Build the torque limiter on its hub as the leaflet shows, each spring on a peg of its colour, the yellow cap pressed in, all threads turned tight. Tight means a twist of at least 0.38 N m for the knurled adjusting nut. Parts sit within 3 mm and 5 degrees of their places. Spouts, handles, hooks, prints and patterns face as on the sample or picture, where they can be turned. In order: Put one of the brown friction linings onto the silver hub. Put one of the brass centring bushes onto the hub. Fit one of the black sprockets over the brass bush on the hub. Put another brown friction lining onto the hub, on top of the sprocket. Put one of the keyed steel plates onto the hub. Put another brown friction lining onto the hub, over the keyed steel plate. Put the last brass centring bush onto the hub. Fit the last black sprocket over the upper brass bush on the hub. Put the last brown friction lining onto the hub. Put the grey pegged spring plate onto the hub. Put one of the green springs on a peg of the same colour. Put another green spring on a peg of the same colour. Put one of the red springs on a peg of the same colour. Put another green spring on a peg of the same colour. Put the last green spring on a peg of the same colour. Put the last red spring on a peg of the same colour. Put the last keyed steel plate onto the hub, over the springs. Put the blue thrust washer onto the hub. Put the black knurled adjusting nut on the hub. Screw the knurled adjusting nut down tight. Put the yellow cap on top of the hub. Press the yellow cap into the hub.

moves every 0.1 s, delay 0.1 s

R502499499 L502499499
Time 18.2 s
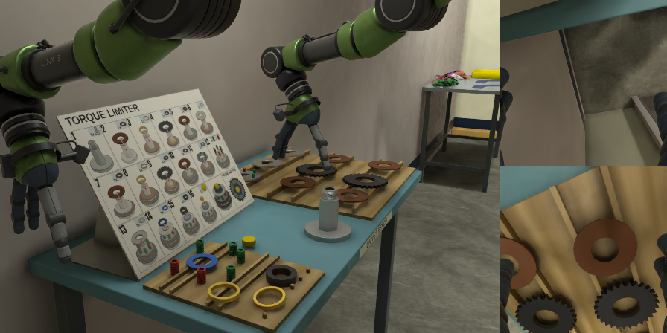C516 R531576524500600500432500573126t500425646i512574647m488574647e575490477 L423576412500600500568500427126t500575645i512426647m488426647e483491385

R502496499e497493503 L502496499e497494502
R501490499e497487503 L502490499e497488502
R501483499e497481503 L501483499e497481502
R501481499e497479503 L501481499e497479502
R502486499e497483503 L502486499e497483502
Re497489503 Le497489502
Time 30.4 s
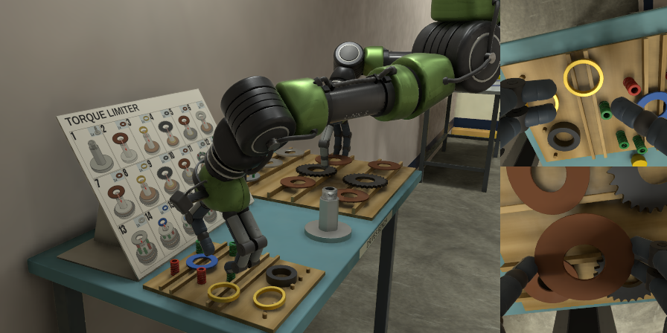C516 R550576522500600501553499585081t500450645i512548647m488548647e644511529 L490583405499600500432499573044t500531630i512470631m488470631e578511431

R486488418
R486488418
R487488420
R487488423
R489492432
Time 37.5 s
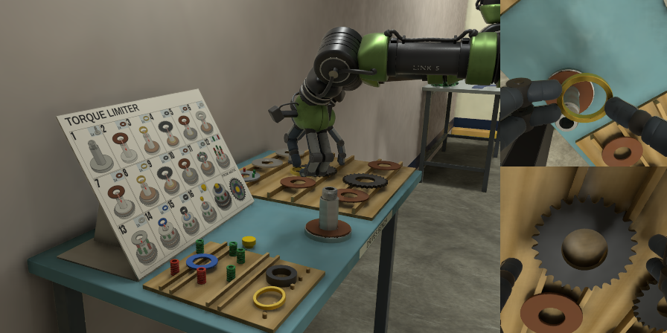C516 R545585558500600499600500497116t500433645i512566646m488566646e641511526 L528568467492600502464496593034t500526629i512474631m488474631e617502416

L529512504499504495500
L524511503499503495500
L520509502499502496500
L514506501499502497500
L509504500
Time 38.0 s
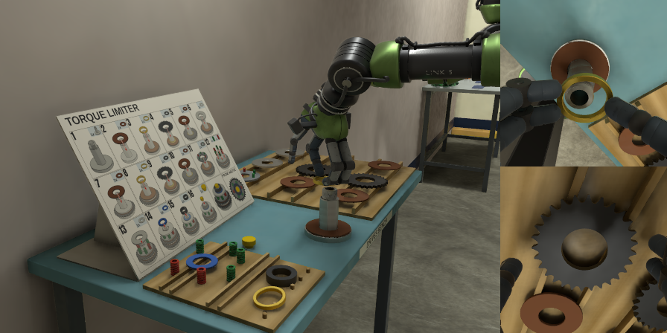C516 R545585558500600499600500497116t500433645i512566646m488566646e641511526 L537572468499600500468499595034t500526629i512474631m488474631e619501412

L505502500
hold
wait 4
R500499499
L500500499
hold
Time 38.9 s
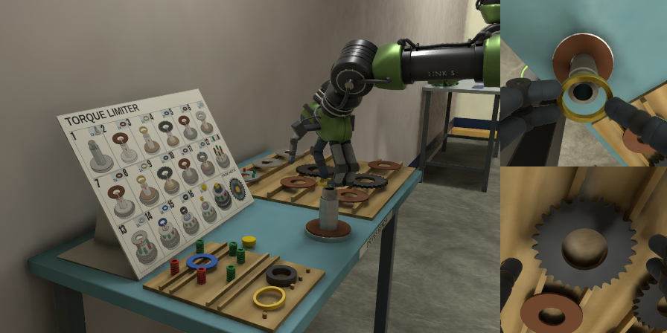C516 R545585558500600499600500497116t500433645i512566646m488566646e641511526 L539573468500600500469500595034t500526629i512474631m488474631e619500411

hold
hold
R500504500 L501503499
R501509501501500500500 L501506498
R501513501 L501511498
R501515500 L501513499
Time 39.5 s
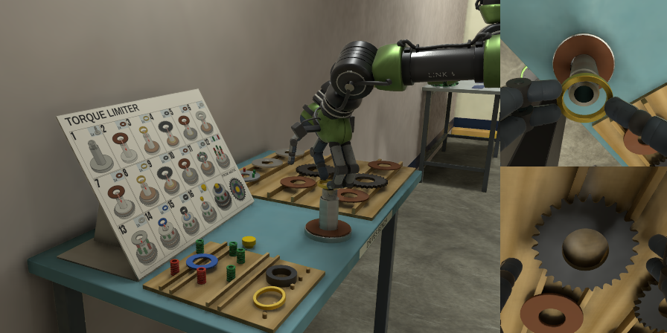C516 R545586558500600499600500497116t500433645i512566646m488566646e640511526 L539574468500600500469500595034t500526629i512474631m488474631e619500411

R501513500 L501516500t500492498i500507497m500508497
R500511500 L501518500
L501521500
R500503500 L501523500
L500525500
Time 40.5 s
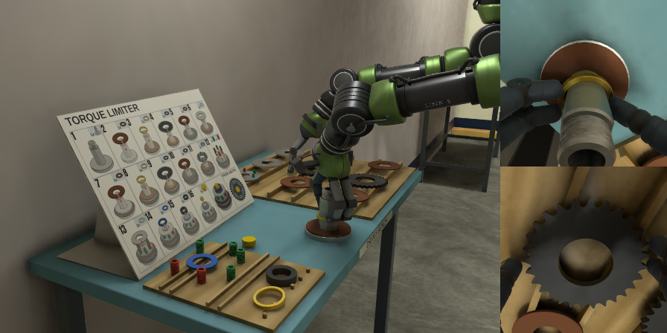C516 R545592558500600500600500497116t500433645i512566646m488566646e639511527 L539591468500600500469500595034t500526630i512475630m488475631e615502413

L501507499
hold
L501501500
hold
hold
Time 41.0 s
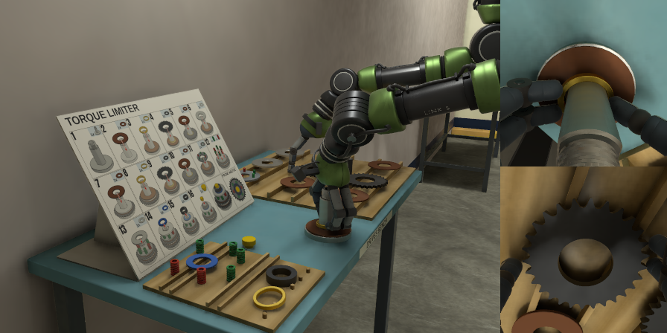C516 R545592558500600500600500497116t500433645i512566646m488566646e639511527 L539594468500600500469500595034t500526630i512475630m488475631e614503414

Rt500509500i500491500m500491500 Lt500495498i500503499m500503498
R501501500t500503501i500498501m500498501 L500501500t500499500i500501500m500501500
Rt500508501i500494501m500494501 Lt500502500i500498500m500498500
Rt500501500i500499500m500499500 Lt500503500i500497500m500497500
Rt500508501i500493501m500493501 L501498499t500505500i500495500m500495500
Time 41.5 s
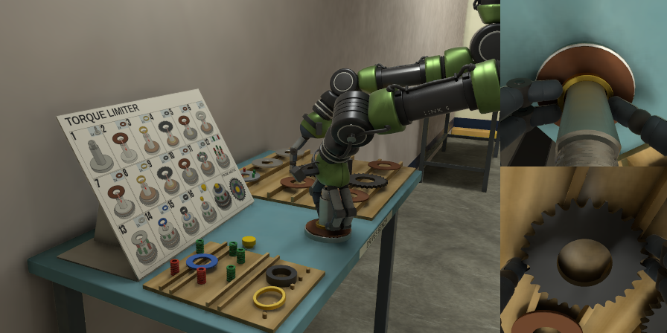C516 R545592558500600500600500497106t500438646i512561647m488562647e639511527 L539595468500600500469500595035t500527630i512474630m488474631e614503414

R500499499t500513501i500489501m500489501 L500496499i500497500
Rt500517501i500486501m500486501 L499495499t500503500m500498500
R500497499 L496495499500499500500i500499500
R500492499500498500500t500516501i500486501m500486501 L491494497
R500485497500496500500 L486493495500498501500
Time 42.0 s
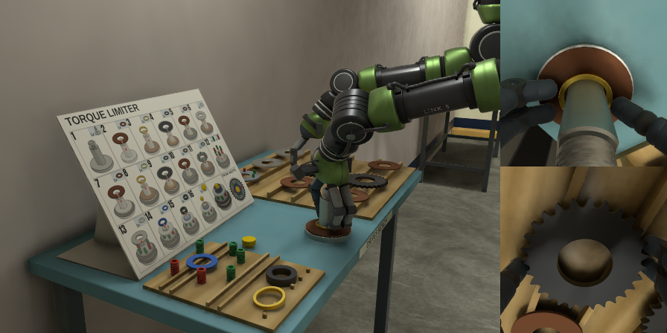C516 R545592558500600500600500497102t500440646i512560647m488560647e639511527 L538593468500600500468500595044t500531630i512471630m488470631e614503415

R500480488500494500500 L479491492500497501500
R500477475500492500500 L474490489500497501500
R499478459500489500500 L469488484500496501500
R499480445500487500500 L467488479500496501500
R497482434499484500500 L464488474500496501500
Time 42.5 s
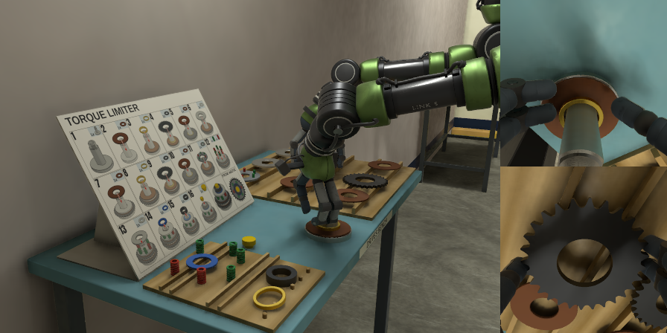C516 R544584550500600501600500508102t500440646i512560647m488560647e643511526 L528590464499600500465499594044t500531630i512470630m488470631e612505422

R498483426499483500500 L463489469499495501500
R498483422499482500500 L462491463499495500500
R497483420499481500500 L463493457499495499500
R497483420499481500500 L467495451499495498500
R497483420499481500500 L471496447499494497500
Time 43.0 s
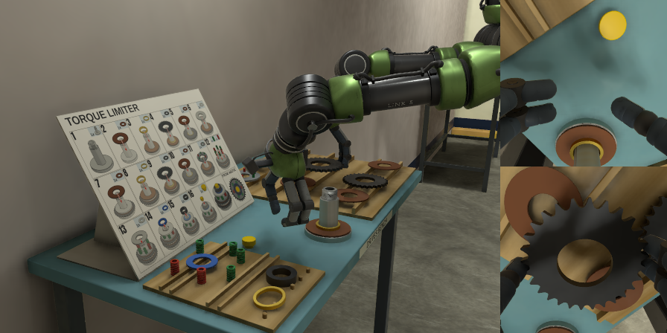C516 R543578523500600501596499529102t500440646i512560647m488560647e645510529 L514586452498600500459499591044t500532630i512470630m488470631e605508430

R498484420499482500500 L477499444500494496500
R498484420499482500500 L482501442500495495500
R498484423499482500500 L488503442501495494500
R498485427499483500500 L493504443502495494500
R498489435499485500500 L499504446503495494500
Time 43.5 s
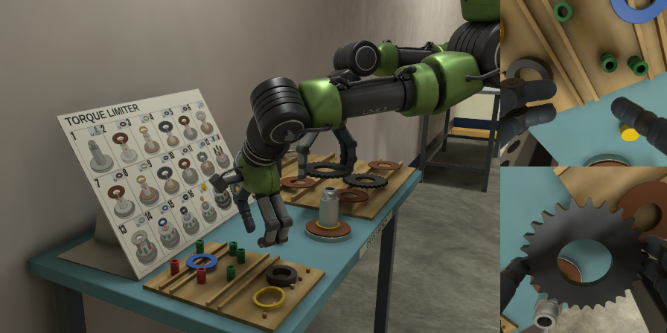C516 R540572487500600501583499555102t500440646i512560647m488560647e633511529 L503586427505600501451502587044t500532630i512470630m488470631e588511435

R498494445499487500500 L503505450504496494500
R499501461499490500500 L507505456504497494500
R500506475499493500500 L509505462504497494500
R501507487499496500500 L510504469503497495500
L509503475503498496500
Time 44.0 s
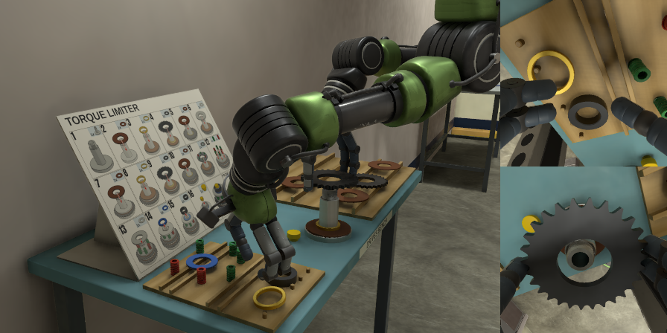C516 R539571469500600501574499568102t500440646i512560647m488560647e625511525 L504589408513599507447501585044t500532630i512470630m488470631e578511431

L508502483502498497500
L506501489502499498500
L504500494
hold
hold
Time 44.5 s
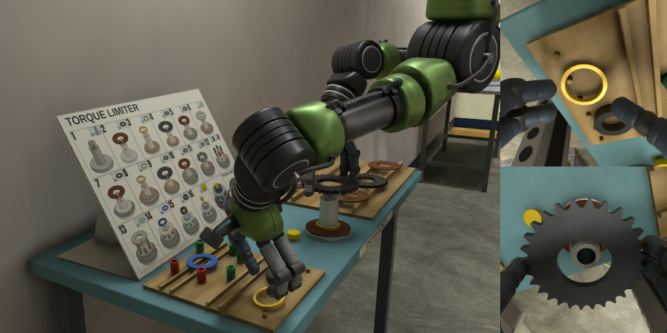C516 R539572468500600500573500568102t500440646i512560647m488560647e625511525 L506589402517598511445500584044t500532630i512470630m488470631e575511429

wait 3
R502499501
L502499502
R502498501
hold
hold
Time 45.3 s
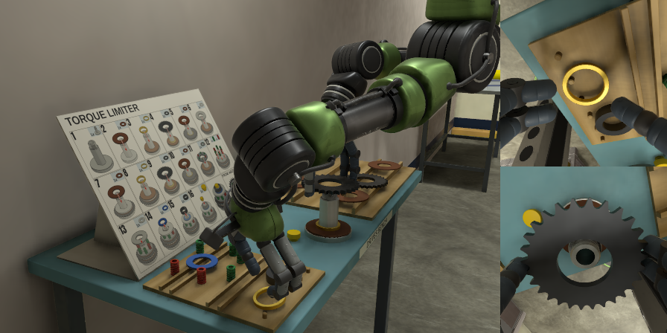C516 R539572468500600500573500568102t500440646i512560647m488560647e625511525 L507589402517598511445500584044t500532630i512470630m488470631e575511429

L501499500
hold
R501499500
R501502501500499500500
R501506501500498500500
R501510501
R502513501
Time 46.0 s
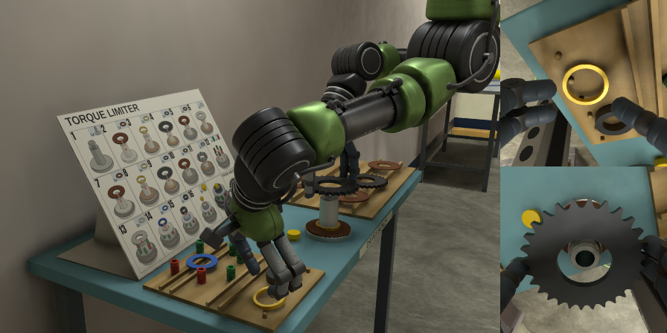C516 R539573468500600500572500569102t500440646i512560647m488560647e625511525 L506589402517598511445500584044t500532630i512470630m488470631e575511429

R502515501
R502518501
R501520500
R501523500
R501524500500500501500
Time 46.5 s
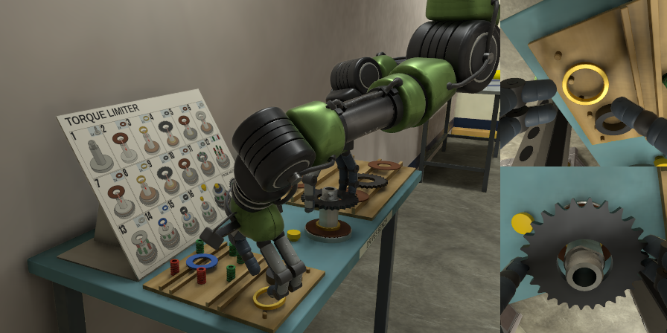C516 R539581468501600500572500570102t500440646i512560647m488560647e625511524 L506589402517598511445500584044t500532630i512470630m488470631e575511429

R502525501
R501523501
R501521500
R501516500
R501511500
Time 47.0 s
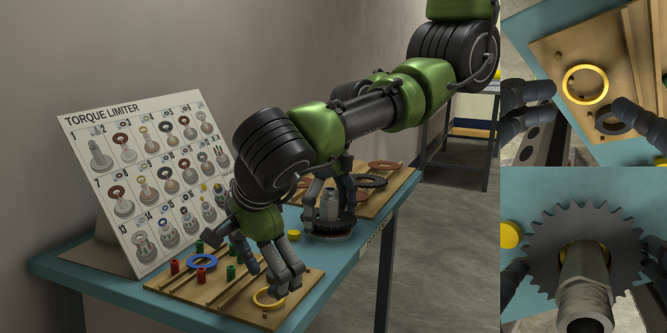C516 R539591468500600500572500570102t500440646i512560647m488560647e623511523 L506589402517598511445500584044t500532630i512470630m488470631e575511429

R502506501
hold
hold
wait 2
R501500500t500508501i500493501m500493501
Rt500501500i500500501m500500501
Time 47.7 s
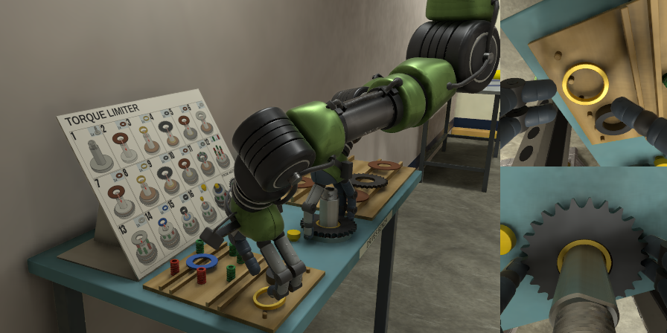C516 R539594468500600500572500570102t500440646i512560647m488560647e622510523 L506589402517598511445500584044t500532630i512470630m488470631e575511429

Rt500499500i500502500m500502500
Rt500497500i500503500m500502500
R501498500t500496500i500503500m500503500
R501494501t500495500i500504500m500504500
R501485501m500503500
R502476501i500501500m500501500
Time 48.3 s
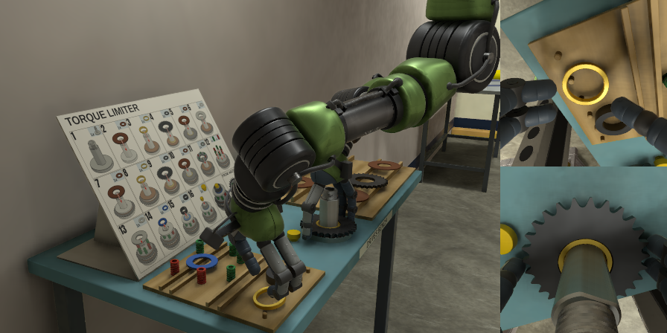C516 R539593468500600500572500570112t500435645i512565647m488565647e622510523 L506589402517598511445500584044t500532630i512470630m488470631e575511429

R502463501500499500500
R503453503500498500500
R507443512500497500500
R515442526500496500500
R524454545500496500500
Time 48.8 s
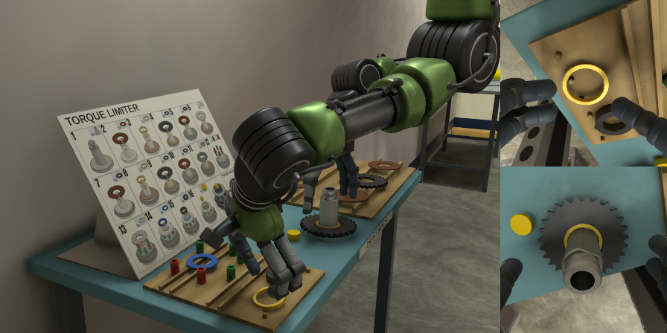C516 R539578469500600500571500571115t500433645i512566647m488566647e626511525 L506589402517598511445500584044t500532630i512470630m488470631e575511429

R532471561500496500500
R538487571501496499500
R540495575501496500500
R540499576501496500500
R540500576500496500500
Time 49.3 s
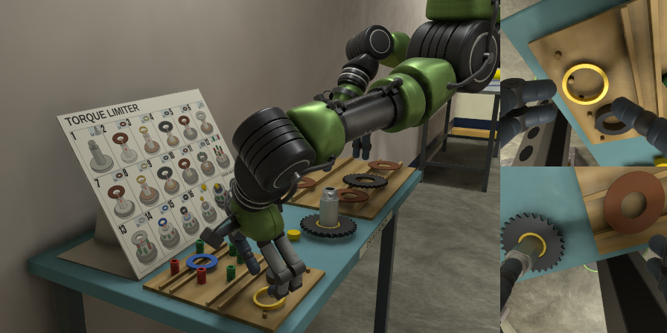C516 R553566495500600500566500575115t500433645i512566647m488566647e650509534 L507589402517598511445500584044t500532630i512470630m488470631e575511429

R540500576500496500500
R540500575501496500500
R540501575501496500500
R540501575501496500500
R540501576501496499500
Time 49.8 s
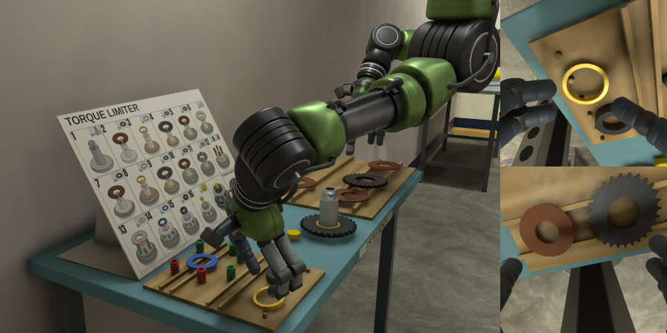C516 R570566526499600499562501579115t500433645i512566647m488566647e666505520 L507589402517598511445500584044t500532630i512470630m488470631e575511429

R540501576501496499500
R540501576501496499500
R539504575501496499500
R537514570501496499500
R532526562501496499500
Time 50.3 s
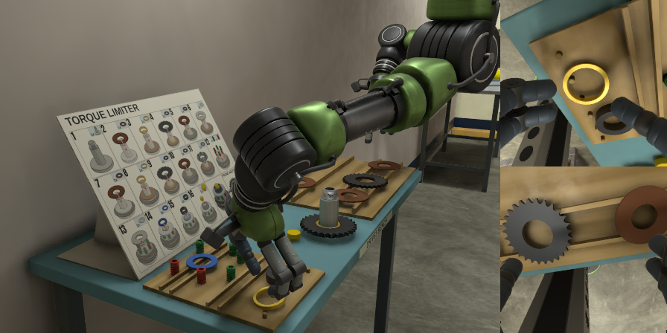C516 R585566553499600500557501582115t500433645i512566647m488566647e655506506 L507589402517598511445500584044t500532630i512470630m488470631e575511429

R524538544500496499500
R515544528
R508541513500498499500
R504533505501498499500
R502520502
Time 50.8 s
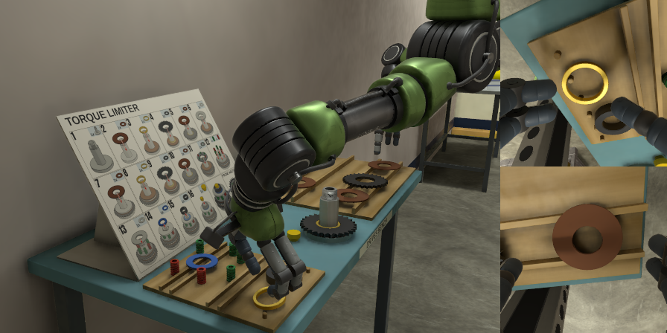C516 R594581571500600499553501585115t500433645i512566647m488566647e642509511 L507589402517598510445500584044t500532630i512470630m488470631e575511429

R501510500
hold
hold
R501500500
hold
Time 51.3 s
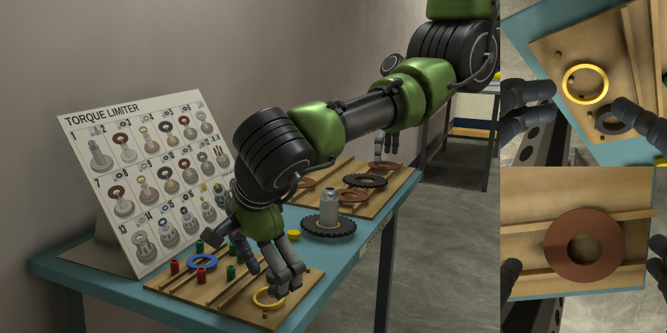C516 R594585571500600500552500585115t500433645i512566647m488566647e642509511 L507589402517598511445500584044t500532630i512470630m488470631e575511429

R501502500t500505500i500492500m500492500
R501506500i500490500m500489500
R501511499t500505500i500496500m500495500
R501514499t500505500i500496500m500496500
R501515500t500505500i500497500m500498500
R501513500t500504501m500497500
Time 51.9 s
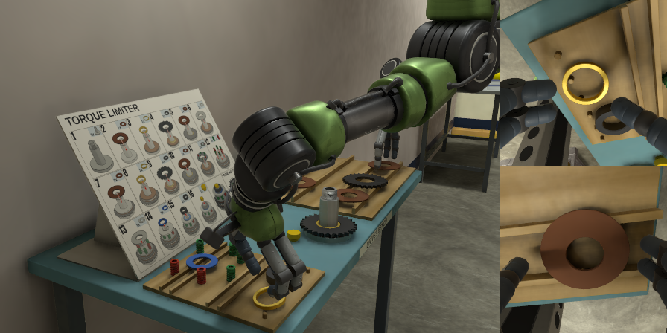C516 R594589571500600500552500585101t500440645i512558647m488558647e642509512 L507589402517598511445500584044t500532630i512470630m488470631e575511429

R501509501t500503500
Rt500506500i500496500m500496500
Rt500501500i500499500m500499500
Rt500499500i500501500
Ri500502500m500502500
Ri500501500m500501500
hold
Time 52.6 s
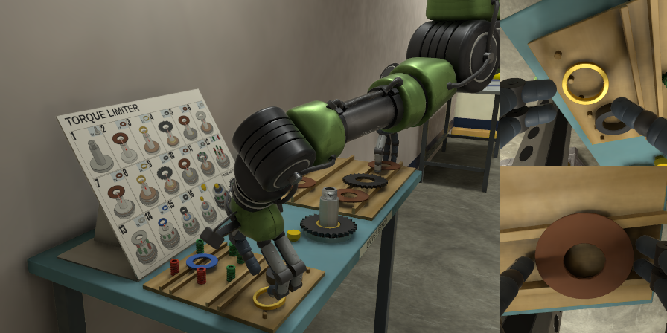C516 R595592571500600500552500585094t500444646i512555647m488555647e641509513 L507589402517598511445500584044t500532630i512470630m488470631e575511429

hold
R500500499
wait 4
R501501500t500508500i500492500m500492500
Rt500501500i500499500m500499500
Rt500504500i500496500m500496500
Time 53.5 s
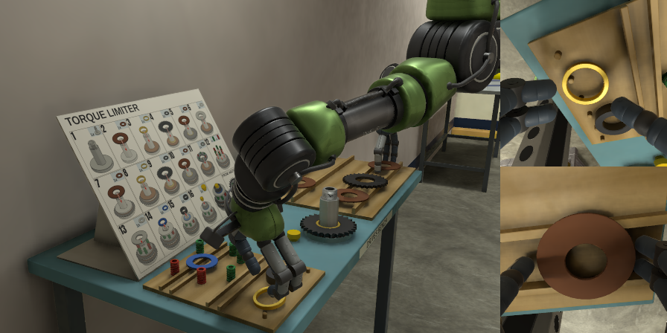C516 R594592570500600500552500585086t500448646i512551647m488551647e641509513 L507589402517598511445500584044t500532630i512470630m488470631e575511429

Rt500504500i500495500m500495500
Rt500504500i500496500m500496500
Rt500504500i500495500m500495500
Rt500502500i500499500m500499500
R501498500t500506500i500496500m500495500
R501492500500499501500t500510500i500493500m500493500
R500486498500496501500t500511500i500492500m500492500
R495482489500493500500t500511500i500491500m500491500
R489480477500489500500m500490500
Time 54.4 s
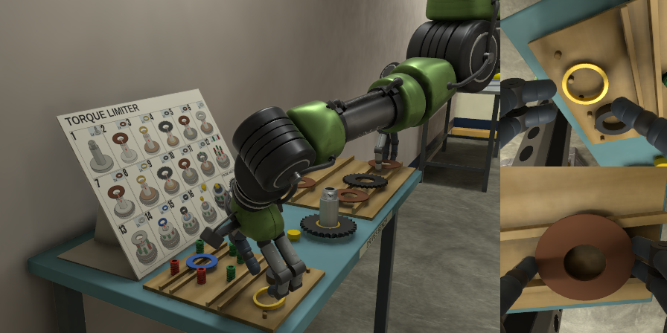C516 R594590570500600500551500586081t500450646i512549647m488549647e641509512 L507589402517598511445500584044t500532630i512470630m488470631e575511429

R482482463500485500500
R477484451500482500500
R471486442500480500500
R468487435499478500500
R466487431499476501500
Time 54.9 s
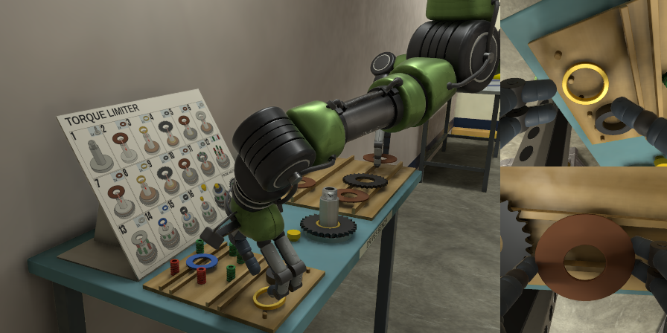C516 R586583556500600501532499595081t500451646i512548647m488549647e650508511 L507589402517598511445500584044t500532630i512470630m488470631e575511429

R466487429499476501500
R466487429499475501500
R465487429499476501500
R464487428498475500500
R464488428498476500500
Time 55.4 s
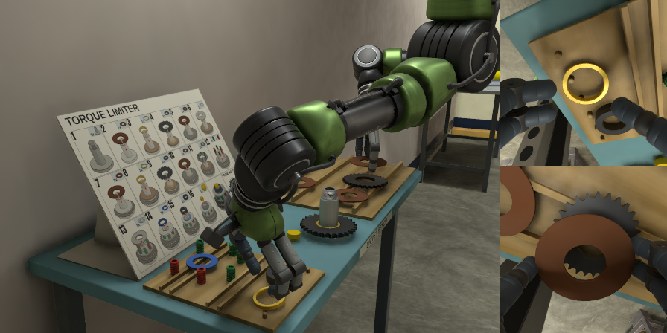C516 R570578525500600501495499600081t500451646i512548647m488549647e651509526 L507589402517598510445501584044t500532630i512470630m488470631e575511429

R464488428499475500500
R464487428499476500500
R464487428499475500500
R465487429499476500500 L501499500
R466487431499476500500
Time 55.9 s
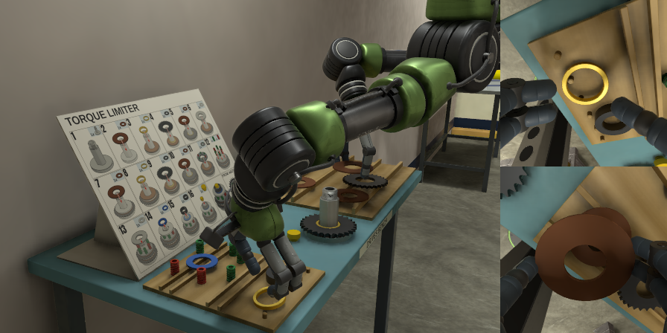C516 R555573499500600501465499593081t500451646i512548647m488549647e634511529 L506589402517598510445501584044t500532630i512470630m488470631e575511429

R468488435499478501500
R472492443499481500500
R477497453499484500500
R484503467499487500500
R490508478499490500500
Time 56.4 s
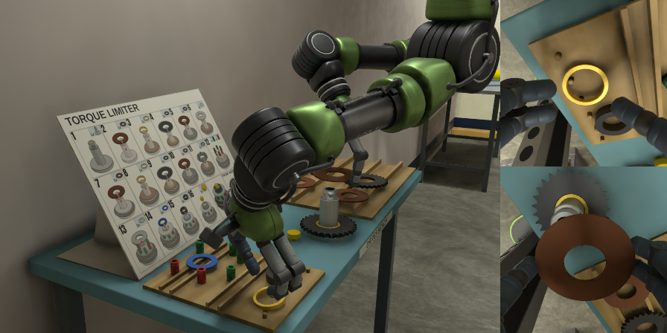C516 R541570472500600501437500577081t500451646i512548647m488549647e608507518 L506589402517598511445500584044t500532630i512470630m488470631e575511429

R496508489
hold
hold
hold
hold
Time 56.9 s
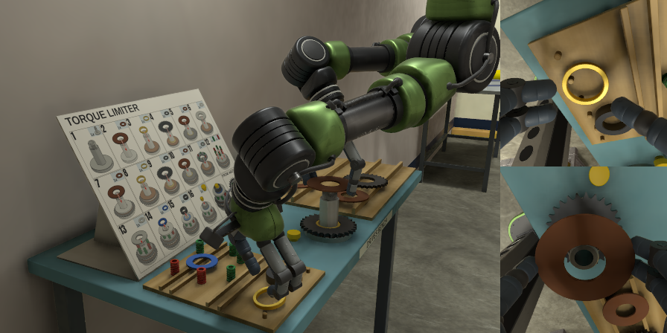C516 R539572468500600500432500573081t500451646i512548647m488549647e605506516 L507589402517598511445500584044t500532630i512470630m488470631e575511429

R501502500
R501506500
R501511500
R502514500500500501500
R502517500
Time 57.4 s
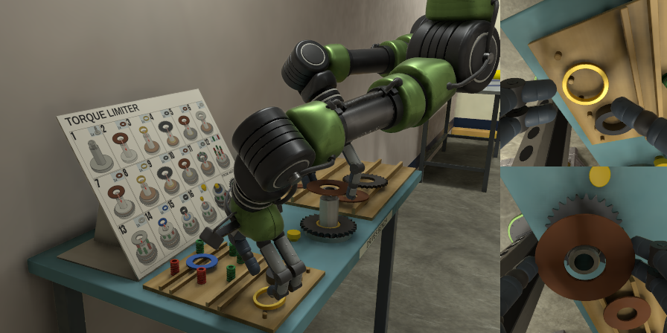C516 R539575468500600500432500573081t500451646i512548647m488549647e605506516 L506589402517598511445500584044t500532630i512470630m488470631e575511429

R502520500
R501523500
R501525500
R501524501
R501523501
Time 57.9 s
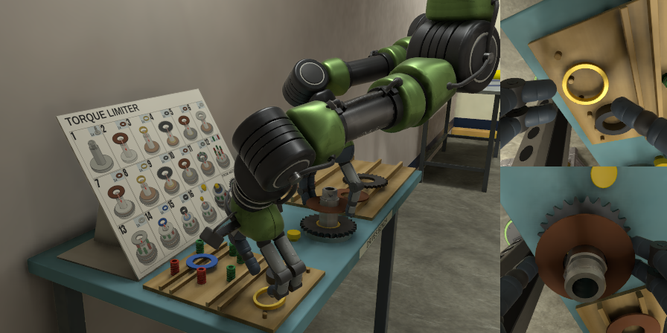C516 R539584468500600500432500573081t500451646i512548647m488549647e603505515 L506589402517598511445500584044t500532630i512470630m488470631e575511429

R501518501
R501513500
R501507500
hold
R502501501
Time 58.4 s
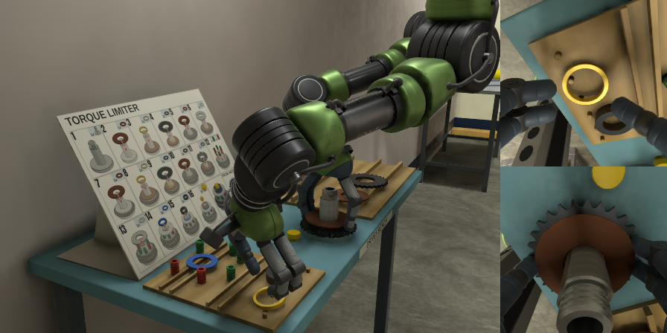C516 R539590468500600500432500573081t500451646i512548647m488549647e601504514 L506589402517598511445500584044t500532630i512470630m488470631e575511429

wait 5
R502502501t500509500i500493500m500493500
Rt500503500i500497500m500497500
Rt500499500i500501500m500501500
Rt500498500i500502500m500502500
R501500501t500497500i500504500m500504500
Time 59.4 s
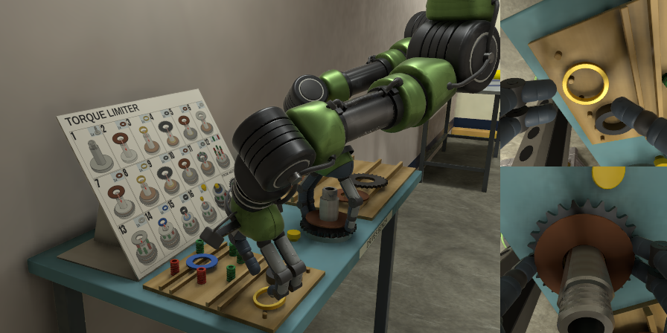C516 R539590468499600500432499573083t500449645i512548646m488549646e601504514 L507589402517598511445500584044t500532630i512470630m488470631e575511429

R501496501t500496500i500505500m500505500
R501487501499498500500t500495500i500508500m500507500
R501478504498494502500i500505500
R499474516497487506500t500498500m500502500
R495476531496480510500
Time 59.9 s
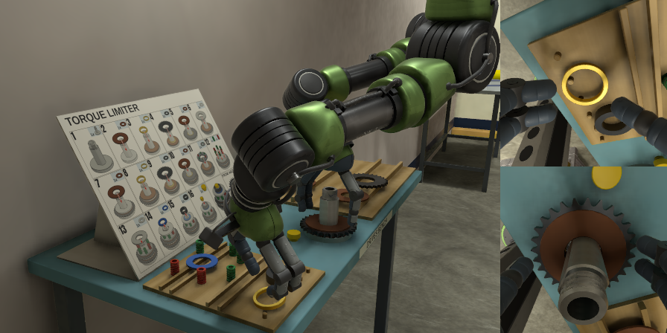C516 R539586468498600499429499570095t500443646i512555646m488556646e602505515 L506589402517598511445500584044t500532630i512470630m488470631e575511429

R491484550497472514500
R486492564499467517500
R484498573503463517500
R482502578507462516500
R482503579511461512500
